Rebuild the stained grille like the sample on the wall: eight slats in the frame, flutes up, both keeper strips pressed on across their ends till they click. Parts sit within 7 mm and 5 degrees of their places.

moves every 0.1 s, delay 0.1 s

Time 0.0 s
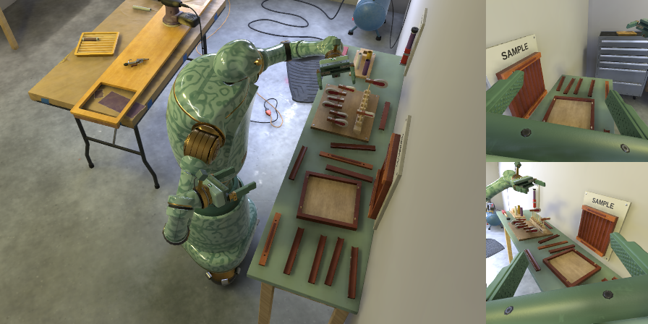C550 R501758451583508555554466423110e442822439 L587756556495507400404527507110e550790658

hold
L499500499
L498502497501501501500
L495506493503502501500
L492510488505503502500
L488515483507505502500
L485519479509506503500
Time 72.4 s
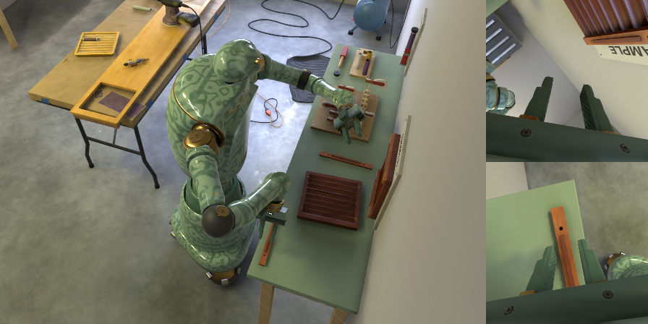C550 R519829436485589457405500532031e482756408 L600778508498495400566425503038e568803623

R507519505506500497500
R506522504505500498500
R503520502504499499500
R501516500
R499513499
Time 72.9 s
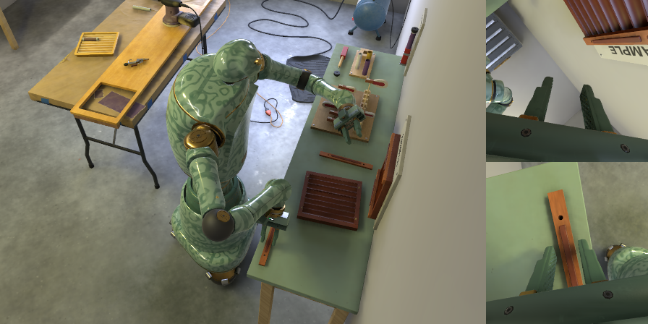C550 R522838437488592464405500532031e481762408 L600778508498495400566425503038e568803623

R499507499
hold
hold
R500500500500500499481
hold
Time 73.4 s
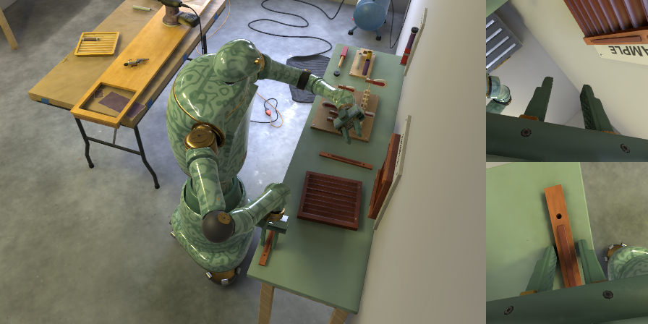C550 R521841437488593464405500531031e481763408 L600778508498495400566425503038e568803623

R500500500500500500500
hold
R501492501 L500502501502501498492
R501477502 L501506503506501494500
R507468508 L502511506510502491500
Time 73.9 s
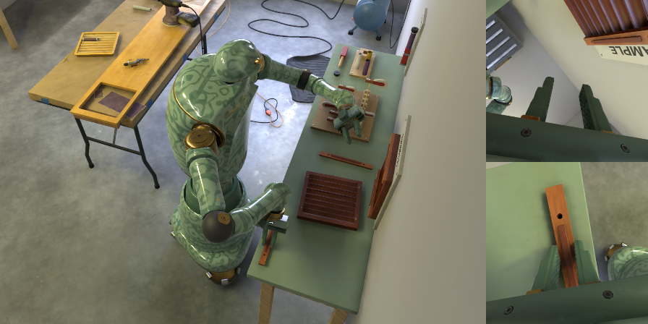C550 R522840437488593464405500531021e481763408 L600778508498496400566424502029e569803623

R518468519e525482506 L502514507512502489500
R529476528500499500500e541484512 L503515508513502487500
R535487534500498500500 L504515508514503487500
R536495536 L503514508514503487500
R536497536501498500500 L502515508514502487500
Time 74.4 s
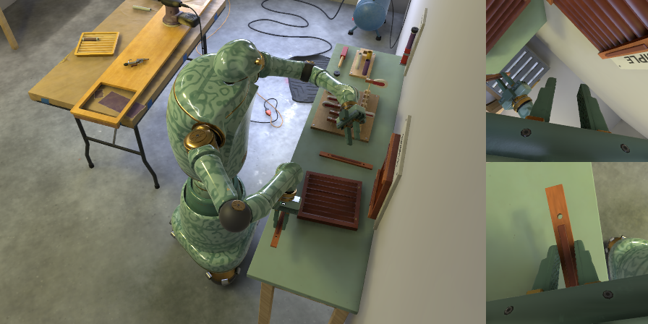C550 R533826449489592464405500530021e497755413 L601786512495519402548414481030e572794627

R536497536 L503515509514502487500
R536497537500498499500 L504515509514503488500
R537497537500498499500 L504515509514503487500
R537498536 L504514509514502487500
R529504529501499499500 L503514509514502487500
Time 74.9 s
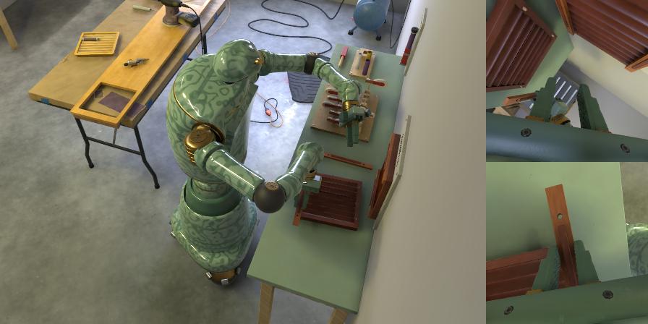C550 R553825469489592463404500527021e521756430 L603794516499545411525414456030e575785629

R518514518501498499500 L504514509514502487500
R509516507 L504513509514503487500
R502509501 L504513509514503487500
R500502500 L505513509514502487500
L504513509514502487500
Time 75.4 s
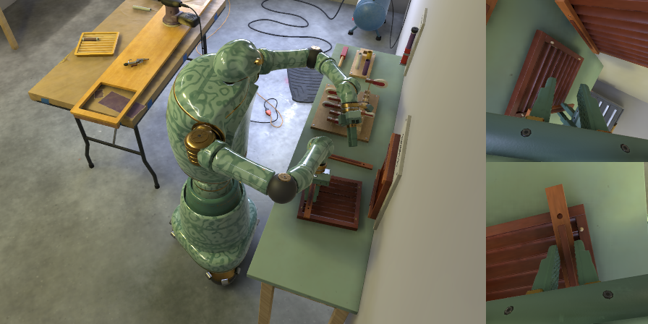C550 R562830478490593464403500525021e529760439 L606803522509567426502426433030e577777629

L504513510514502487500
L505513510514502487500
L505512510514503487500
L505511509513503488500
L505512510513502488500
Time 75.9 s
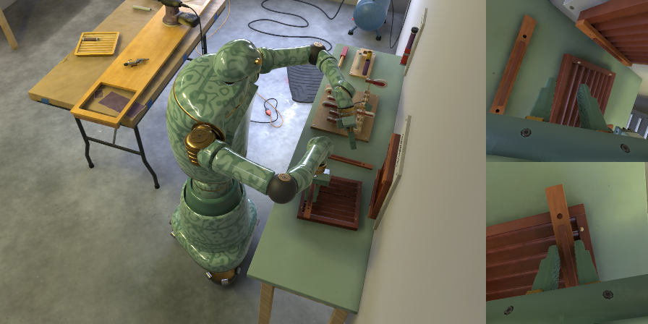C550 R562830478491593464403500525021e529760439 L609810527524580446483448416030e579772627

L505512510514502487500
L505511509514502486500
L505511510514502487500
L505511510514503488500
L506511509513503487500
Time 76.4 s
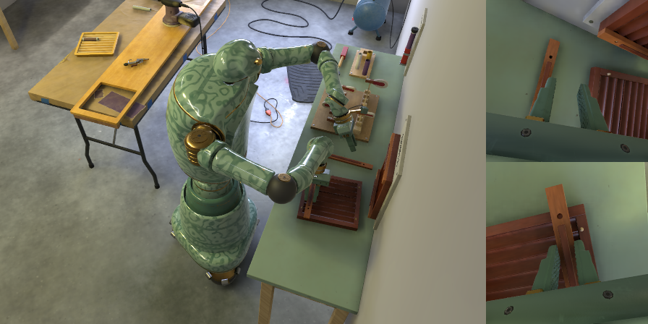C550 R562830478491593464403500525021e529760439 L612817533542584466470478407030e581767623

L504516508511502489500
L502522505507501493500e503502490
L500521503503500497500
L500510501
hold
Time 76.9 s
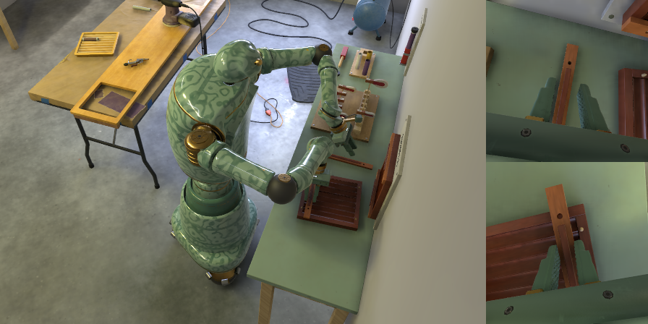C550 R562830478491593464403500525021e529760439 L614827536555581479465499406030e582767618

hold
hold
R493502510
R487505519
R489508517500499500500
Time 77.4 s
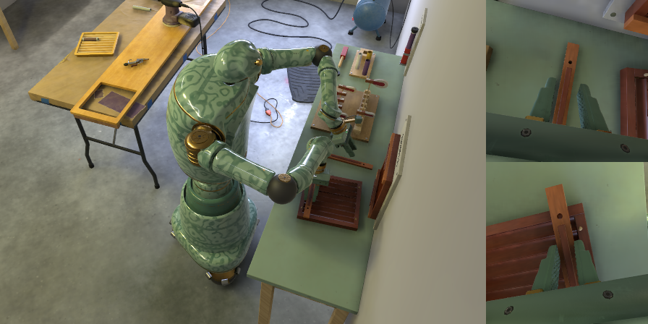C550 R561830480491593464403500525021e530760440 L614827536555581479465499406030e582768618

R493510511
R496510505
R498509501
R499505500
hold
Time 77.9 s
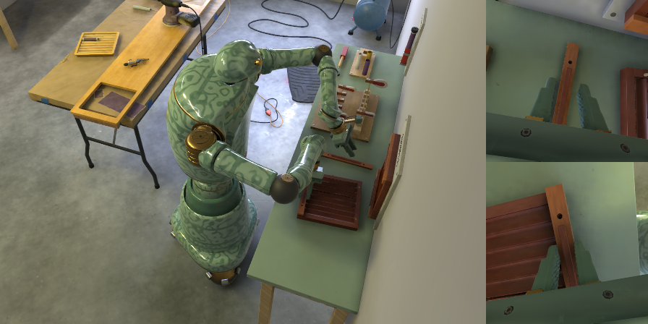C550 R557835485491593464403500525021e531764442 L614827536555581479465499406030e582768618

hold
hold
R500502500
R500505500
R499506499
R499508499
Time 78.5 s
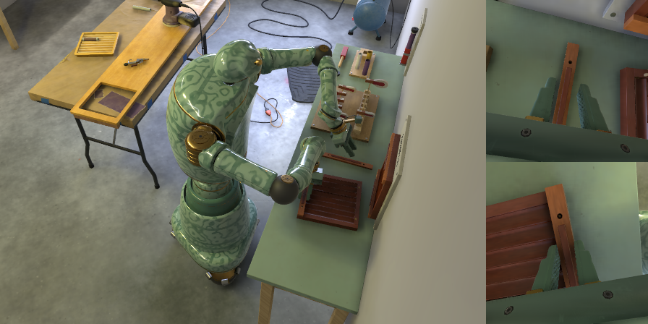C550 R557836485491593464403500525021e531765442 L614827536555581479465499406030e582768618

R499509498
R499510498
hold
R499509498
R499504499
R499499500
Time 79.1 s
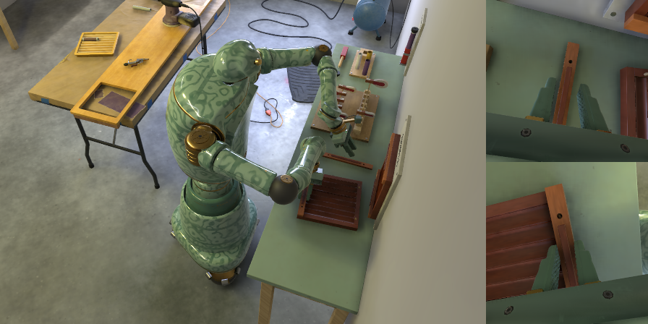C550 R557836485491593464403500525021e531765442 L614827536555581479465499406030e582768618

R500496501500500501500
R500493501500500502500
hold
R500497500500499500500
R500498500
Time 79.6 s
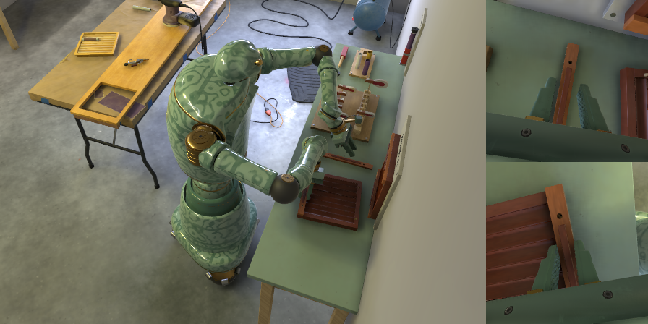C550 R557835485488593465403497525021e532765443 L614827536555581479465499406030e582768618

hold
R499498501 L498501500501500500500
R495499502 L494510501502500503500
R490500503 L492519501502499506500
R488501504499500498500 L493522501502499505500
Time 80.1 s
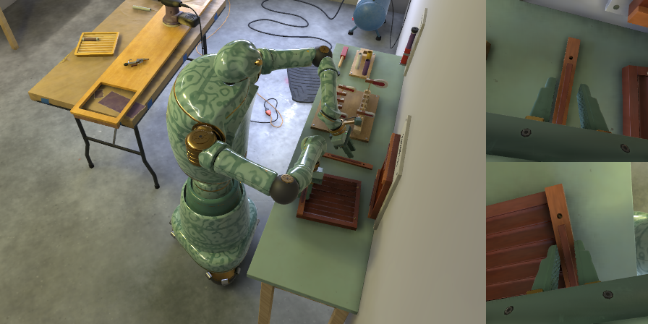C550 R556835486489593465403498524021e531765442 L613832536551584481465500406030e582769617

R488501504 L495521500501500503500
R493501502 L498517499501500502500
R497500501499500499500 L500513500
L500507500
hold
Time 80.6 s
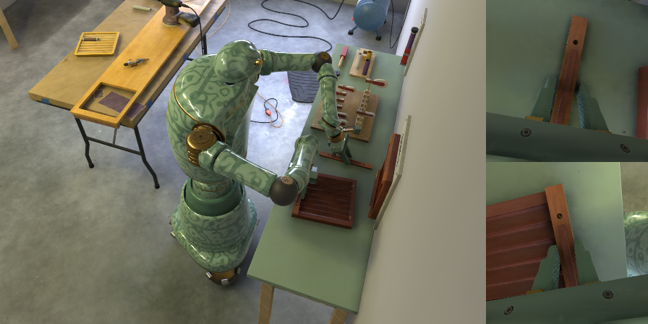C550 R552836487491593464403500525021e531766442 L612840536548586483466500406030e582774615

hold
R500500500500500500510 L499499500500500500482
R500500500500500500509
hold
hold
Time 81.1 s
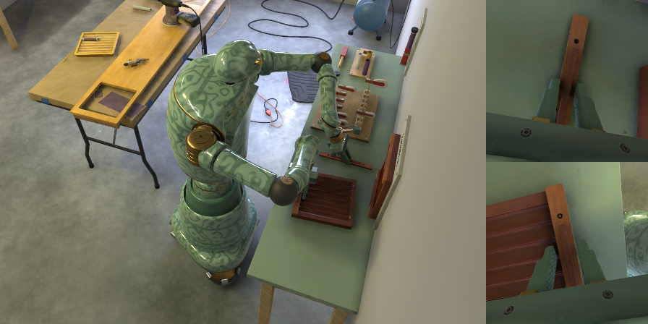C550 R552836487490593464403499525030e531766442 L612840536548586483466500406021e582774615

R498497500 L500497500
R493485502 L499484500500501500500
R487472502500500500520 L498470498500503500500
R480463497 L492467490500508500500
R474461489 L486472481500513500500
R472464478 L484484477500517500500
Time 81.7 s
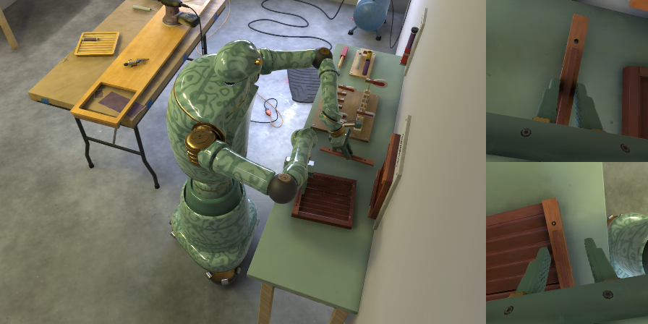C550 R547826486491593464403500524050e529759439 L610830534547586479460500408021e583769616

R472470471 L483493475500518500500
R476477472 L482498475499518500500
R482483478 L482498476499519500500e501499490
R490490489 L484498476500519500500
R497497497 L485498475500518500500
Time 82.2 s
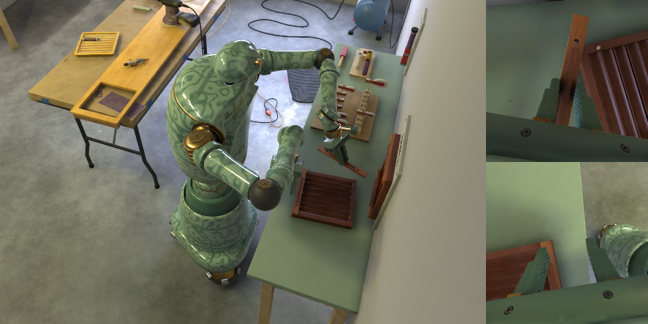C550 R534811473491593464403500524050e514749425 L601826520537586465431500427021e584767611

L487499475500518500500
R500500500500500500500 L489498474500519500500
L491497473499519500500
L493497472499518500500
L495497472500518500500
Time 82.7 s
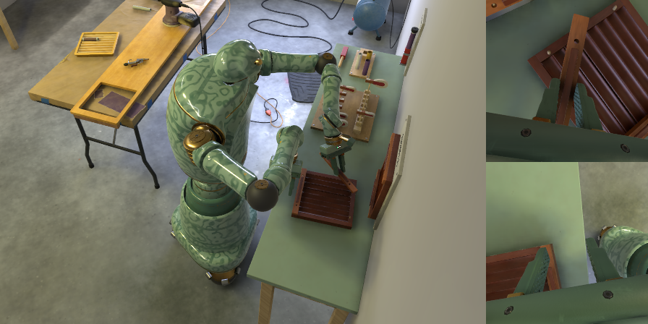C550 R534810472491593464403500524050e513748425 L595825505522586454410500457021e584767602

L497498472500518500500
L499497471499518500500
L500497471500518499500
L501498470500518499500
L501498470500519500500
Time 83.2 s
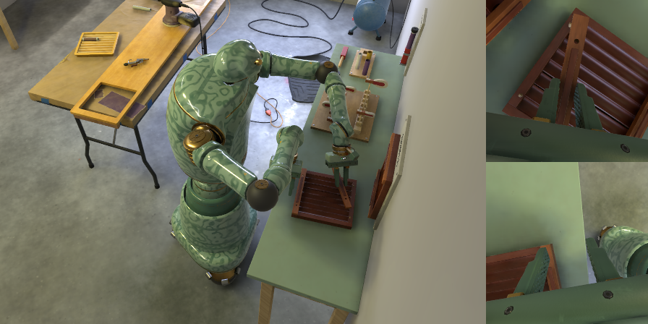C550 R534810472491593464403500524050e513748425 L594824487503586449400499494021e583768585

L502498471500519499500
L502500473500517499500
L501509480499512499500
L501517489499507499500
L501513496
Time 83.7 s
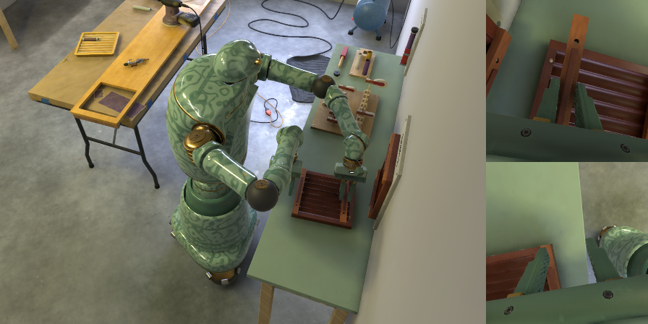C550 R534810472491593464403500524050e513748425 L595825474488586450402499522021e579771570

L500504499500501500500
L499499500
hold
L502500502
L512502508
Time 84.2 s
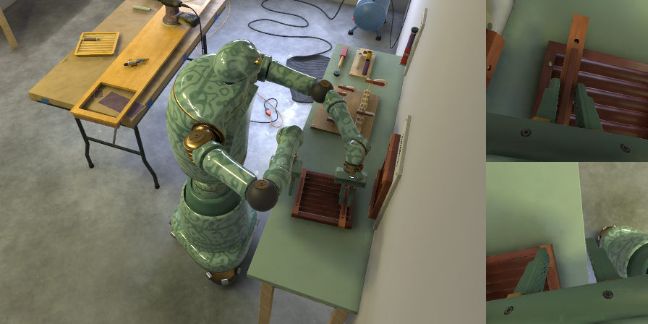C550 R534810472491593464403500524050e513748425 L595828473486585450403499525021e578773567

L522504514501500501500
L520507513
L513510508
L506510504
L501508501
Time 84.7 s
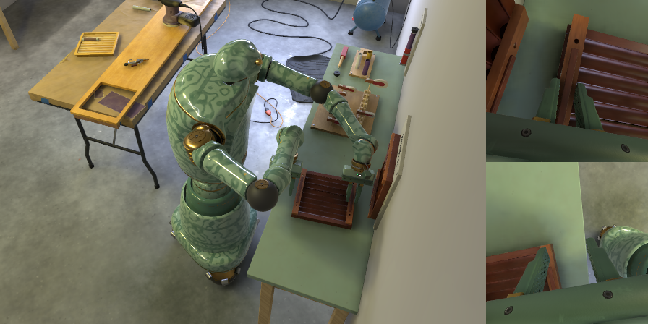C550 R534810472491593464403500524050e513748425 L603832478485586450403498525021e578775568

L500505501
hold
hold
hold
L499502500
L499504499
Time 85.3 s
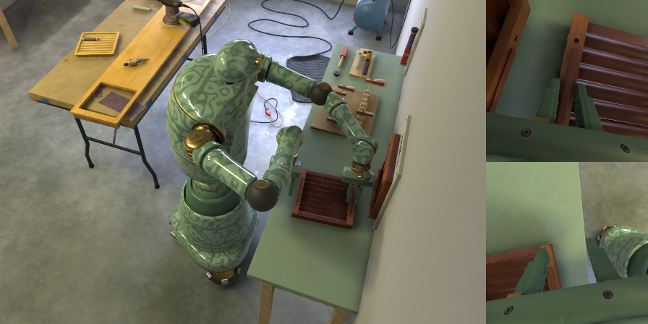C550 R534810472491593464403500524050e513748425 L604834478486586450403498525021e577776568

L499506499
L499508498
L498509498
hold
hold
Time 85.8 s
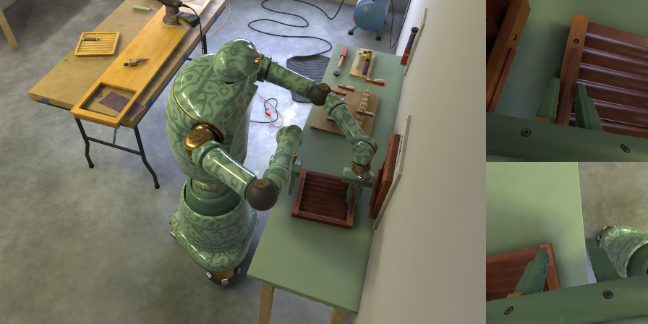C550 R533810472491593464403500524050e513748425 L604835478486586450403499525021e577777567

hold
L499504500
L499500501
L499496501500500499500
L498494501
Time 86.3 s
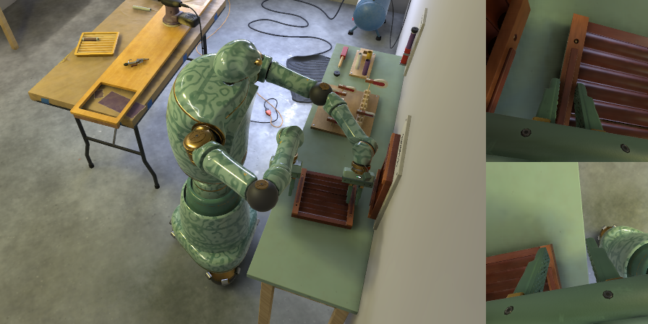C550 R534810472491593464403500524050e513748425 L604835478486586450403499525021e577777568

L498494500500500499500
hold
hold
hold
L500500501
L500502501
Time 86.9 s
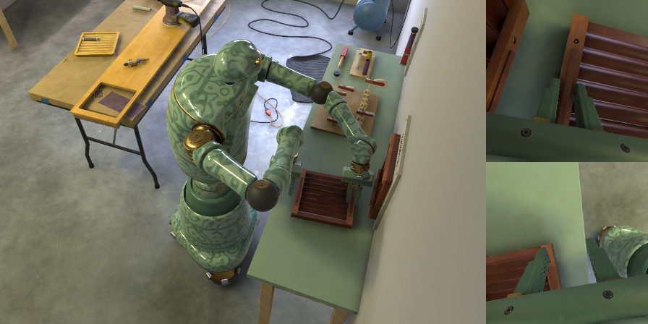C550 R534810472491593464403500524050e513748425 L604834478487586450403500525021e578776569

L500502501500500502500
L500501500500500501510
L499500500500500500509
L498498501
L494486504
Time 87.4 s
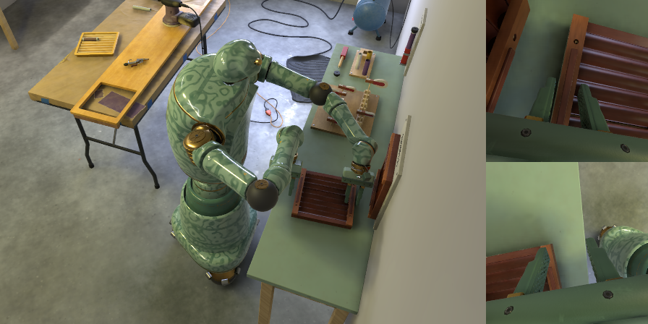C550 R534810472491593464403500524050e513748425 L604835478486586450403498525029e577777568

L490472509500500500520
L489465520
L492464531
L498471542
L503479549
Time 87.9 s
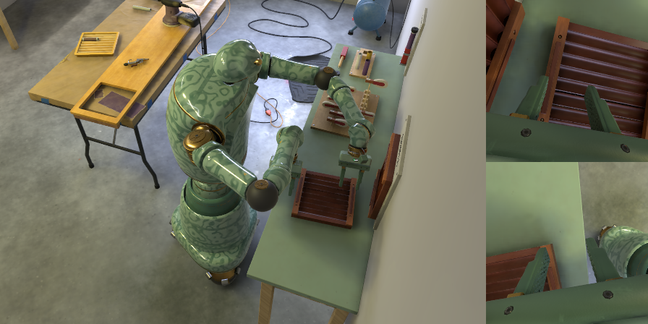C550 R534810472491593464403500524050e513748425 L600819489487586450403499524050e583768581

L505483551
L506484552
L507484552
L507484552
L506485551
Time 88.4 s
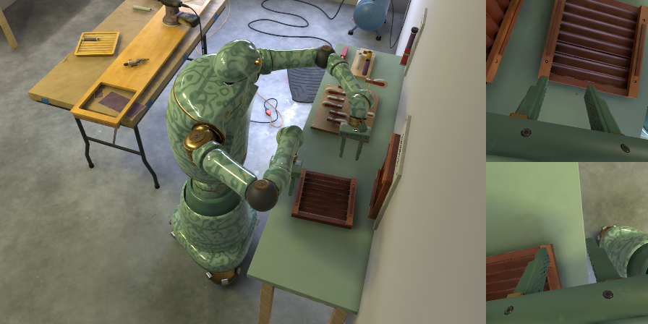C550 R534810472491593464403500524050e513748425 L602810517487586450403499524050e584763609

L506485550
L505487542
L504490532
L502495517
hold
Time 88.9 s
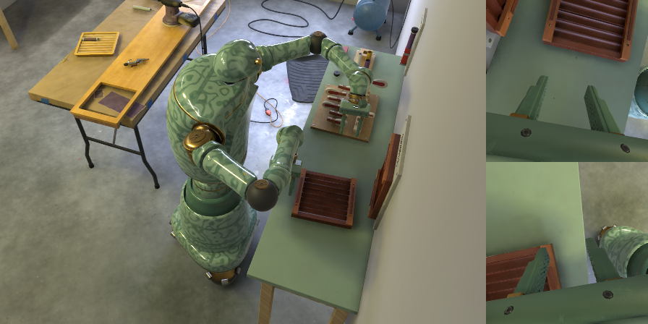C550 R534810472491593464403500524050e513748425 L605803539486585450403499525050e578759629

L500500500
hold
hold
hold
hold
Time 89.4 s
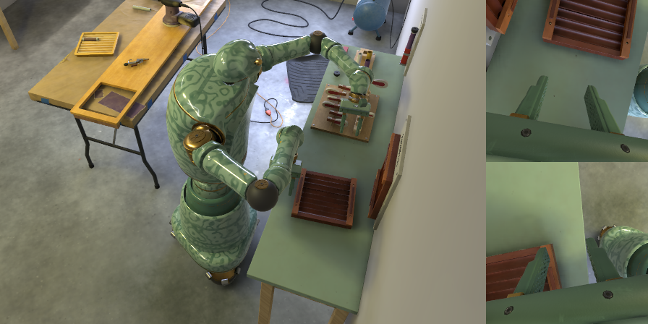C550 R534810472491593464403500524050e513748425 L605803539486586450403498525050e578759630

hold
hold
hold
hold
hold
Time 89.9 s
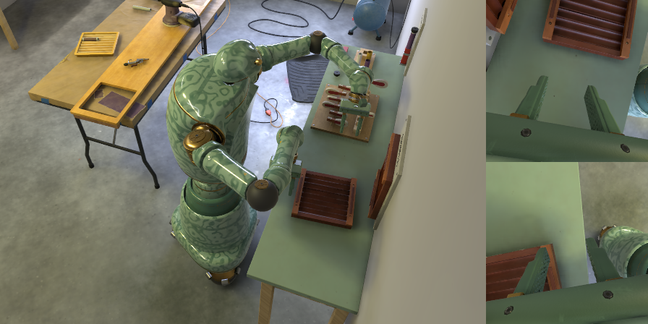C550 R534810472491593464403500524050e513748425 L605803539486586450403498525050e578759630

done
